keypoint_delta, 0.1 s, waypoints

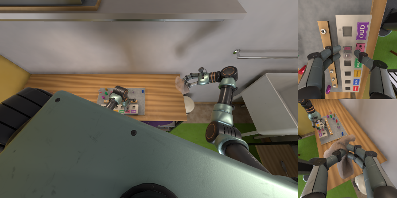R 245 575 411, -73 62 29, 37 0 93, 0, tips 0 -12 144, 12 6 146, -12 6 147. L -175 799 316, 0 100 0, -6 0 -100, 34, tips 0 26 146, 12 -24 146, -12 -25 146. Base. Head 22 64. Camera 865, 0 90 43, 100 0 0

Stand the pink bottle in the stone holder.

R499500501500501494503501502t500528483i500477487m500476485 L500497500500500495501501504t500501500i500500500 B500500500 E500500
